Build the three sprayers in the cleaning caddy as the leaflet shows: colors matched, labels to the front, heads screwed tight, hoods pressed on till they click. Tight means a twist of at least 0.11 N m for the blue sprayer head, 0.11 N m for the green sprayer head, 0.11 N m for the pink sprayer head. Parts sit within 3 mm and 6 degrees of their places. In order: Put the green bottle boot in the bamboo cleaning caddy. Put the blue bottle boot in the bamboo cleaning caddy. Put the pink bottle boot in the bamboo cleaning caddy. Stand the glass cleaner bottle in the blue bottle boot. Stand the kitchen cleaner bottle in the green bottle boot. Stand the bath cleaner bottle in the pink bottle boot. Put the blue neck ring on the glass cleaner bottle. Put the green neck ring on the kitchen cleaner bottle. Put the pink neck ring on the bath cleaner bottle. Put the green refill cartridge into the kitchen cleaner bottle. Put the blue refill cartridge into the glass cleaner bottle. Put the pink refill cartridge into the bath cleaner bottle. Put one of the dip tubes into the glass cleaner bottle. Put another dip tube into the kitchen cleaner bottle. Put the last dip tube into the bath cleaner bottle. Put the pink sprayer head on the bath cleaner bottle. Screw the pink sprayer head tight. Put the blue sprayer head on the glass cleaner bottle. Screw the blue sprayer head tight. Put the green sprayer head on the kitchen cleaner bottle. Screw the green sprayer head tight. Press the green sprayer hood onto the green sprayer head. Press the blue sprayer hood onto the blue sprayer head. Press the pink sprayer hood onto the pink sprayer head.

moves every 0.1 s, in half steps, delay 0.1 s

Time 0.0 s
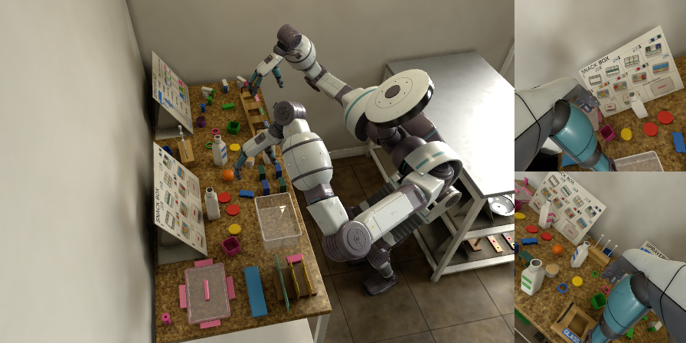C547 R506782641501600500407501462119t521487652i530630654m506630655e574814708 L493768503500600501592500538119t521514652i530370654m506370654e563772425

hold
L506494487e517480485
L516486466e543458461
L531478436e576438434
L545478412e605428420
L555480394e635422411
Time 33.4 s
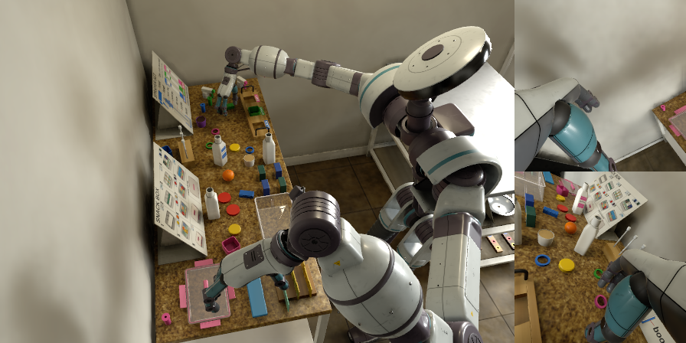C547 R457818652503600500441502419072t522511653i530604655m505604655e572765642 L492692344500600500598500521119t521514652i530370654m506370654e593719323

R404458435501570504500
R404460435501570504500
R406460433501570504500
R406460433501570506500
R404460435501570504500
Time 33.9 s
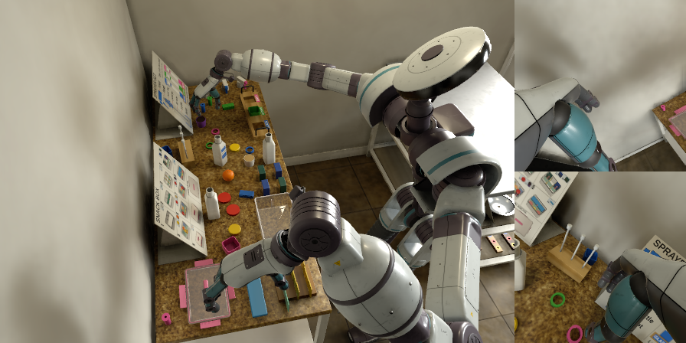C547 R432808636504600499405503470072t522511653i530604655m505604655e565766639 L492693344500600500598500521119t521514652i530370654m506370654e592719323

R404460435501570504500
R402460435504570503500
R402462435504570503500
R402468433504572503500
R404488433504572503500
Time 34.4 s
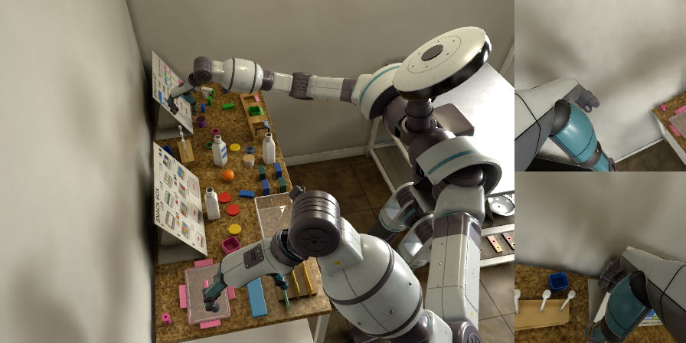C547 R408798620502600497405503531072t522511653i530604655m505604655e542769622 L492693344500600500598500521119t521514652i530370654m506370654e592719323

R407514436506568501500
R418554444506560501500
R433584454506548501500
R454604470506534501500
R473600481506520503500
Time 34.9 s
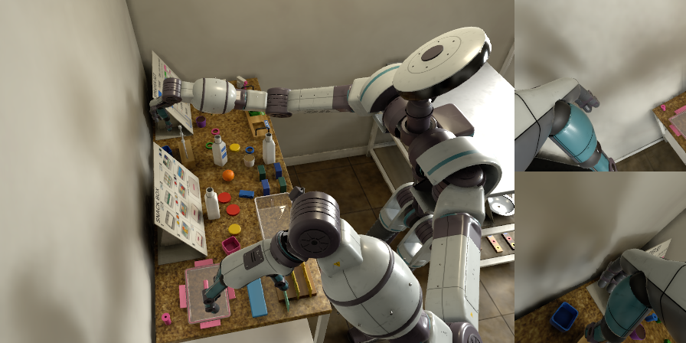C547 R386806605502600497436503577072t522511653i530604655m505604655e517767592 L492693344500600500598500521119t521514652i530370654m506370654e592719323

R489590492504510503500
R496576497
R498560500502502500500
R498544498
R498524500
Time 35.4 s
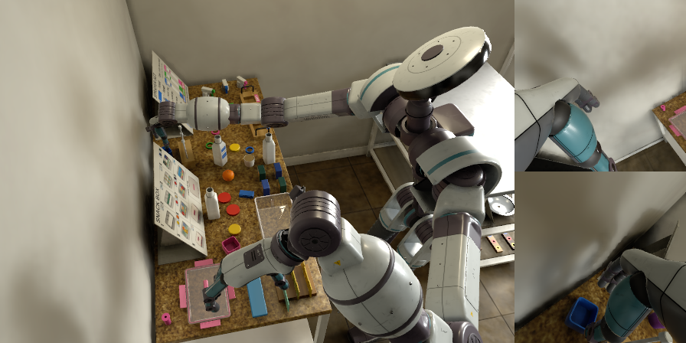C547 R382828603501600499444502583072t522511653i530604655m505604655e512770581 L492692344500600500598500521119t521514652i530370654m506370654e592719323

hold
R500500500
hold
R500502498
R501514494
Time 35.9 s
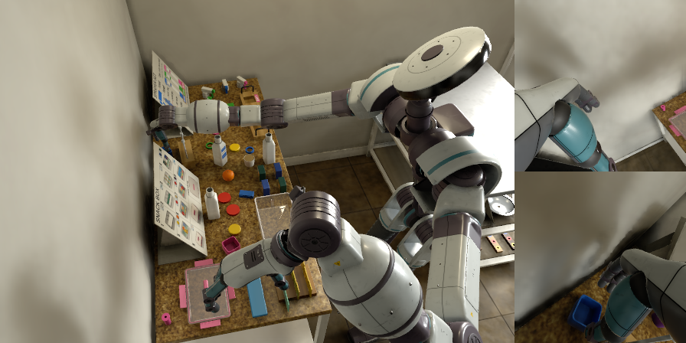C547 R382831603501600499445501583072t522511653i530604655m505604655e512770580 L492693344500600500598500521119t521514652i530370654m506370654e593719323

R502526490
R502538490
R499540496
R500536500
R500524500
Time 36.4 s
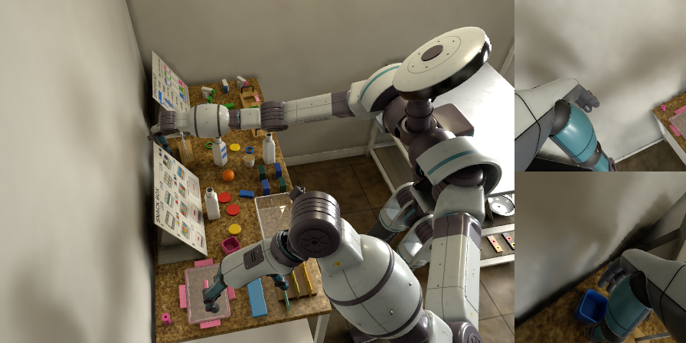C547 R382838601501600499445501583072t522511653i530604655m505604655e512772577 L492693344500600500598500521119t521514652i530370654m506370654e593719323

R500512500
R500506500
hold
hold
Rt500504500i500497500m500496500
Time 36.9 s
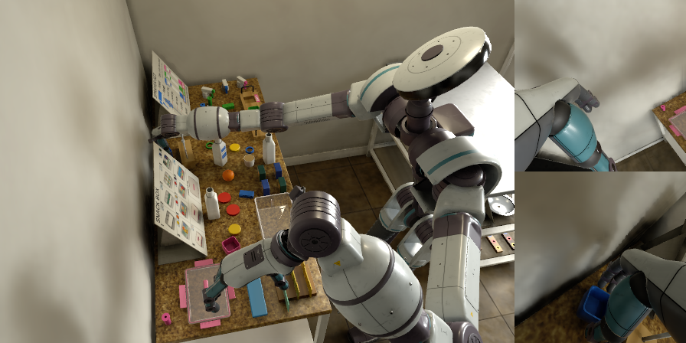C547 R382841601501600499445501583072t522511653i530604655m505604655e512772576 L492693344500600500598500521119t521514652i530370654m506370654e593719323

Rt500505500i500496500m500495500
Rt500505500i500496500m500495500
Rt500505500i500495500m500494500
Ri500495500m500494500
Rt500504500i500495500m500494500
